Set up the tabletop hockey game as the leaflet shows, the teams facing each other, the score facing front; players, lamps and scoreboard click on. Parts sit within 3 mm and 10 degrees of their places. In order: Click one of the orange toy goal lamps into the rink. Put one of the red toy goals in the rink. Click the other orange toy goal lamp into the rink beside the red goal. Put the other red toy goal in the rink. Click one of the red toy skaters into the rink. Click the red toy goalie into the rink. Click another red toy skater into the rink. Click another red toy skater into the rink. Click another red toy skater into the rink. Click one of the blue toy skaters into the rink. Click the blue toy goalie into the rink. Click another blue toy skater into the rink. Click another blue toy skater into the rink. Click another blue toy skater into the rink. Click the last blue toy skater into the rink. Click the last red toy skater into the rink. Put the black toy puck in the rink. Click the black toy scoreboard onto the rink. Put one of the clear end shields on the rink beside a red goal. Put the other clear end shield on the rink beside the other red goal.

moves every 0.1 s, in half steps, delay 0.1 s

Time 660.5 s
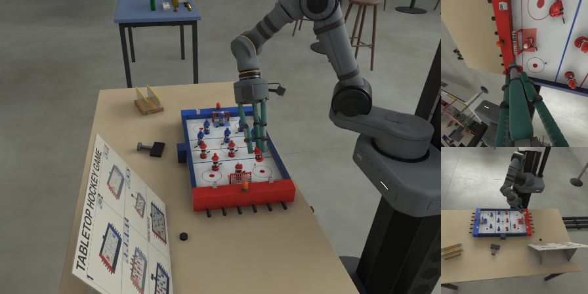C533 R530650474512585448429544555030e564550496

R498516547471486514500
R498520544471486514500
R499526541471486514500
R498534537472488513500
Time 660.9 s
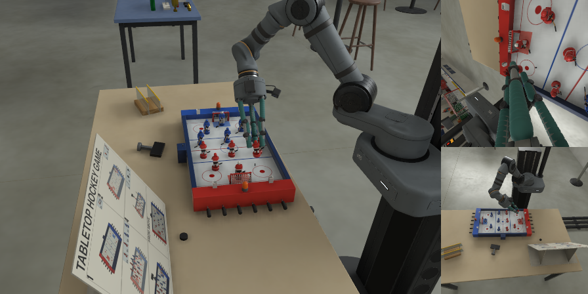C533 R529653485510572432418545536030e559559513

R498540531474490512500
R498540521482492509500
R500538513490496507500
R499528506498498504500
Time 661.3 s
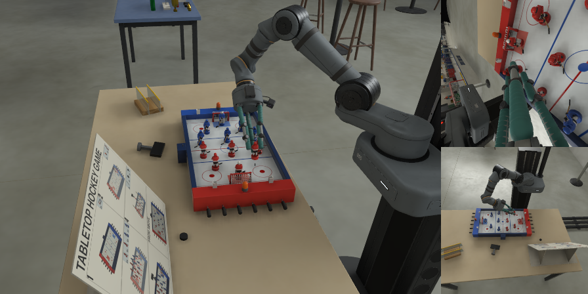C533 R529661492510559420412543520030e553574527

R500516503
R500506500
R500502500
hold
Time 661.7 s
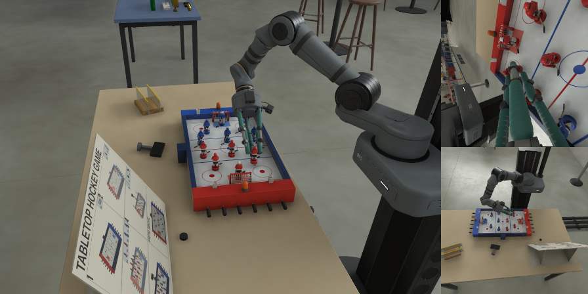C533 R529666492510558419411542519030e552578529

hold
R503500500
R507502500
R507502500
R503504500
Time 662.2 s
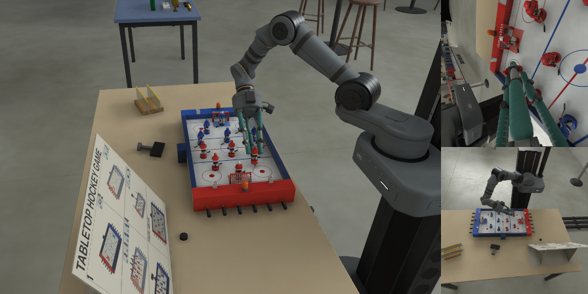C533 R530666492510558419411542519030e552577529

R500506500
R500508500
R500508500500502500490
R500508500
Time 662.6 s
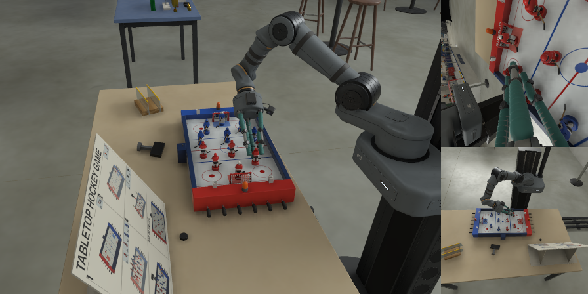C533 R531667492510558419411542519030e552578529

R500508500
R500508500
R500508500
R500508500
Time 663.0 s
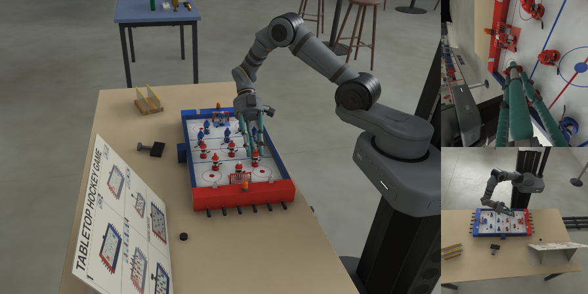C533 R531669492509558419411542520029e552579530

R500510500
R501512502
R501514502
R498502501500500500500
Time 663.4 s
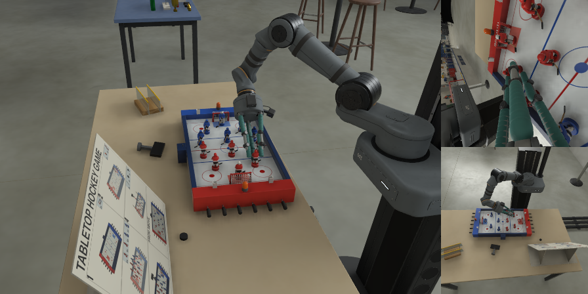C533 R531669492509557418411542519029e552580530

R498502501503498500500
hold
hold
hold
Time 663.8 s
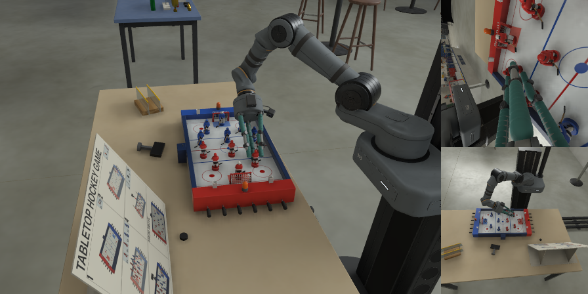C533 R530669492509557419411542519029e552580530

hold
R500500503
hold
R500498503
hold
hold
R500500500500500500500
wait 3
R500500500500500500512
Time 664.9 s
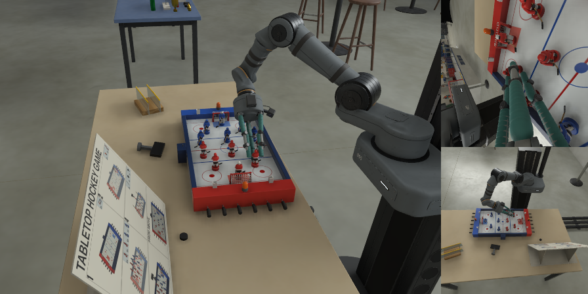C533 R530669492509558419411542520029e552579530

hold
hold
hold
R499496508
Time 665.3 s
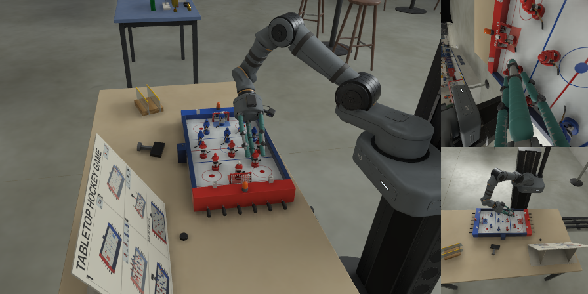C533 R530669492509558419411542520041e552579530

R498482527
R494470542
R492466549
R491464544500498500500
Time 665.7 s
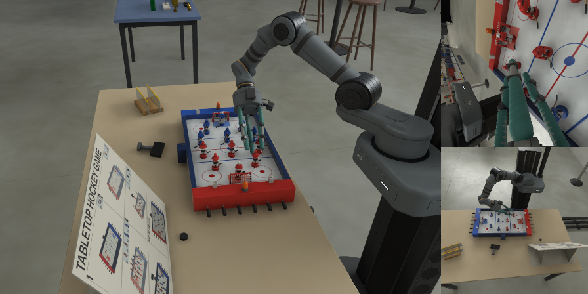C533 R530664499509558419411541520042e554579532

R486462531504496502500
R476460505508494504487
R464462469515490506500
R457470440520488510500
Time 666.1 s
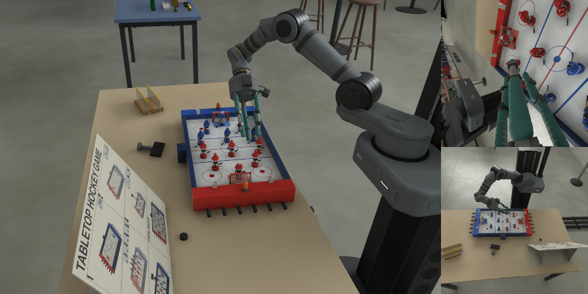C533 R526656503511562422410539519038e555576531

R453480418523486510500
R453490411524484512500
R452498406524484512500
R452500406524486512500
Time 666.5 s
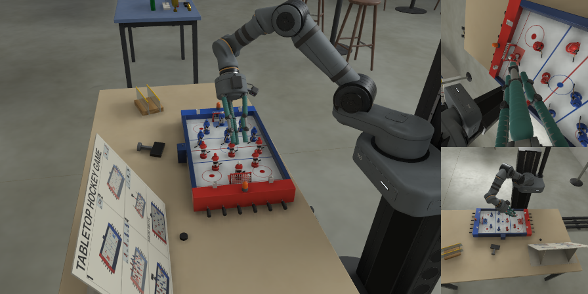C533 R515652486513576436405528514029e551566513

R452504406524486512500
R453506405524486512500
R453508405524486512500
R452510406524486512500
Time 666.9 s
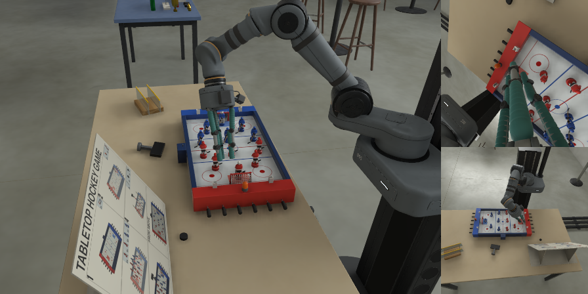C533 R504653466513587453402519508029e546561493

R453514405525484514500
R455518407525484514500
R455520407524486512500
R454524409524486512500
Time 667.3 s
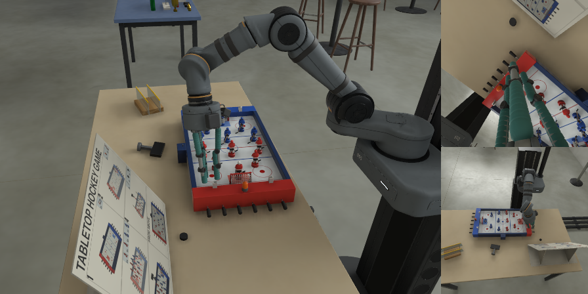C533 R493657445510595472401510499029e540562472

R455530411525486514500
R456538415524486515500
R461546425522486513500
R468548441518488511500
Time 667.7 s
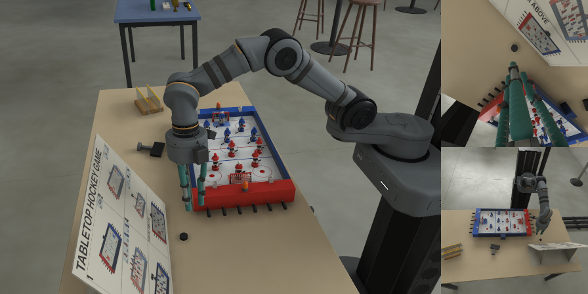C533 R482664426504599491401503489029e534570451

R477542462514492509500
R486528481508496507500
R495512494502498503500
hold
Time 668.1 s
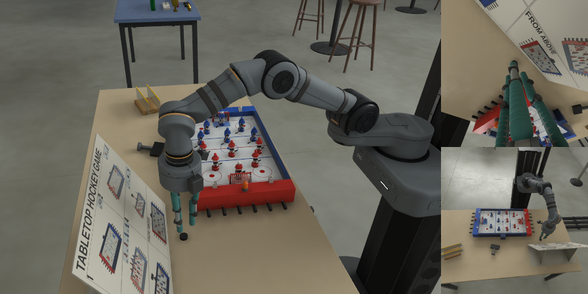C533 R478671419500600500401500484029e530578439

hold
R497512500
R497526500
R497534500
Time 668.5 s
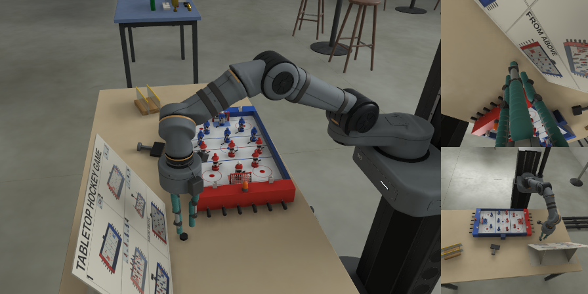C533 R478673419500600500401500484029e530579438

R498536501
R500530500
R500524500
R500516500
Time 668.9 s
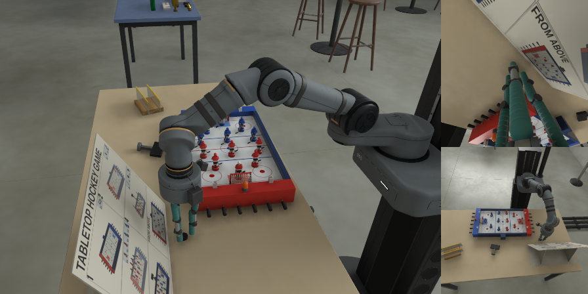C533 R478680419500600500401500484029e528582438

R500510500500500500487
R500506500
hold
hold
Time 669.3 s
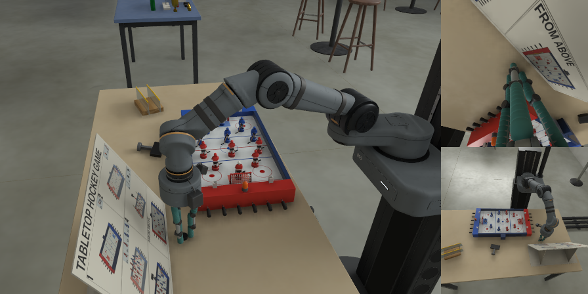C533 R477682419500600500401500484021e528584438

hold
R500502500500500500492
hold
hold
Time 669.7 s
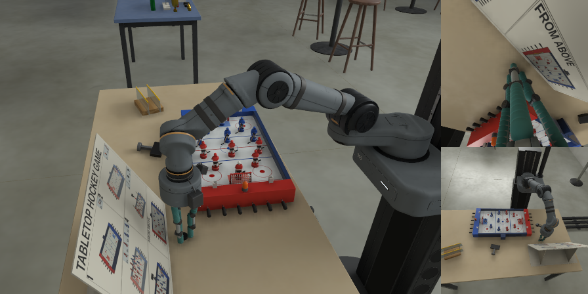C533 R478682419500600500401500484020e528584438

R500498500
R500484500
R500464500
R500444500
R500430500
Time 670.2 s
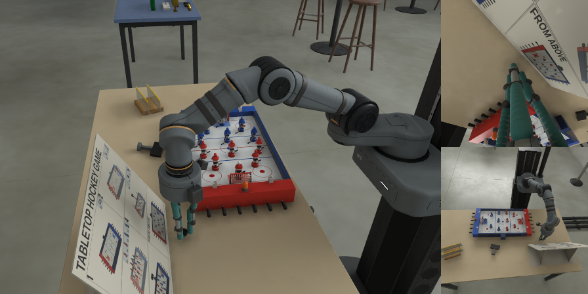C533 R477677419500600500401500484020e528581438

R500426500500500500500
R500430500
R500446500
R500464500
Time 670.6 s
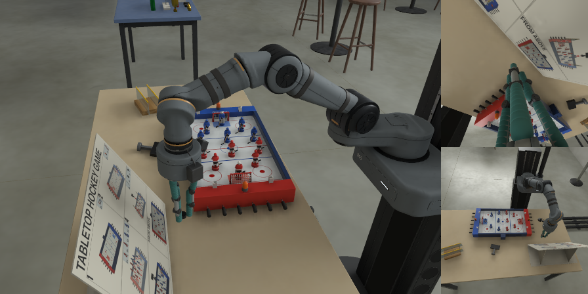C533 R477661419499600500401499484020e532575439

R500484500
R501496502500500500504
hold
hold
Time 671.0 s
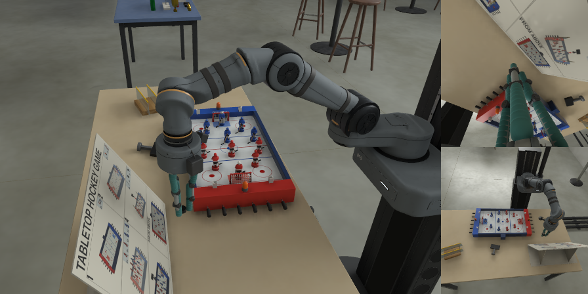C533 R477658419499600500401499484020e532574439

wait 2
B500498500
B500493500
B500485500
B501476500
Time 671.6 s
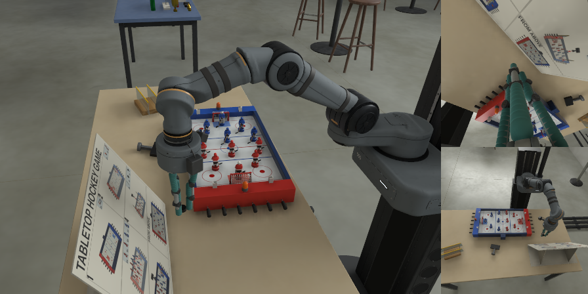C533 R477658420499600500401499484021e532574440

B501467500
B500460499
B500454499
B500448500
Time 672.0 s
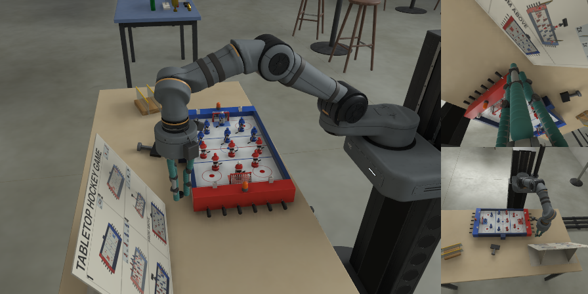C533 R474658436499600500401499484020e530574453

B500443500
B501439499
B501435499
B500432500
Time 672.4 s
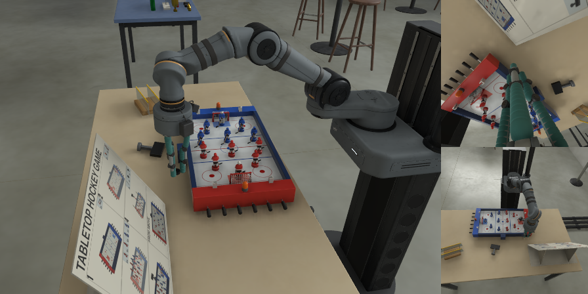C533 R469658461499600500401499484020e525574478

B500430500
B501430499
B501431499
B501432499
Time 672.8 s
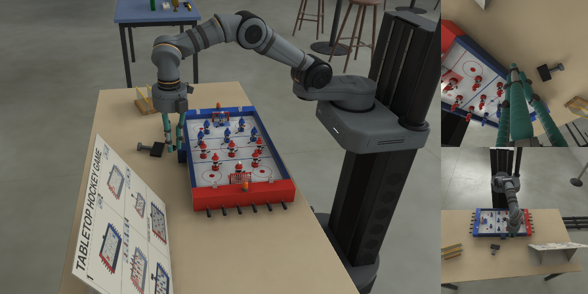C533 R464658492499600500401499484020e520573508

B501434500
B500437500
B500441499
B501446499
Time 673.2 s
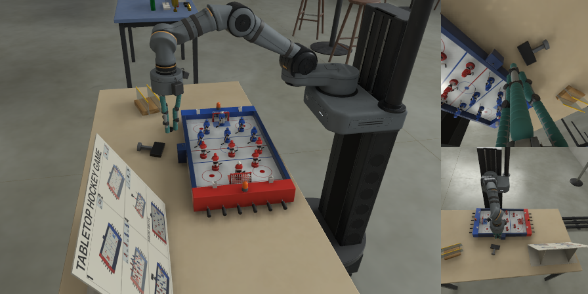C533 R459658520499600500401499484020e514574537

B501452500
B500459500
B500466500
B501473500
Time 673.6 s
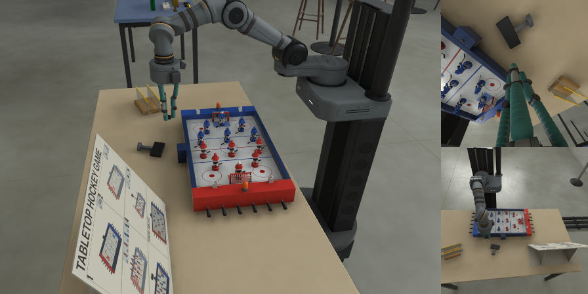C533 R455658540500600500401500484020e510574558

B501481500
R499502498502500499500 B500489499
hold
hold
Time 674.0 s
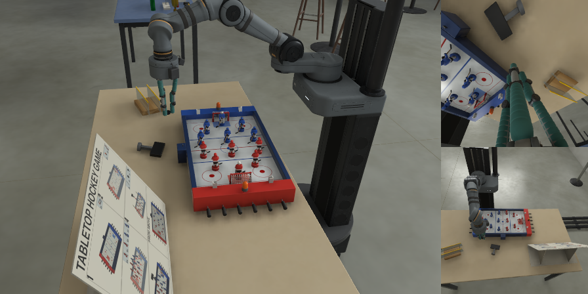C533 R454658548500600500401500485020e508574567

hold
hold
hold
R531488484
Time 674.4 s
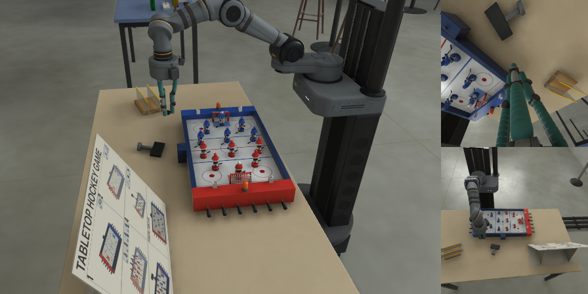C533 R454658547500600500401500484020e508574566

R560476467
R580474457
R585482453
R587490452
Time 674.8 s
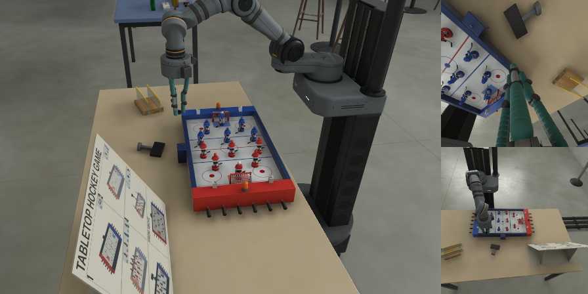C533 R466654539499600500401499485020e517566565

R589494453
R589496453502500499500
R589498453
R588502451
